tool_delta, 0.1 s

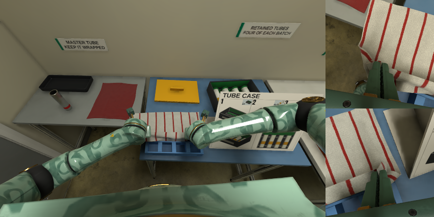R 166 590 269, 21 89 40, 97 -15 -17, 2. L -116 586 278, -12 90 41, 99 7 12, 2. Base. Camera 678, 0 81 58, 100 0 0

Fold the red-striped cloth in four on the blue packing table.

R522498489501512498498 L516497485497512500502
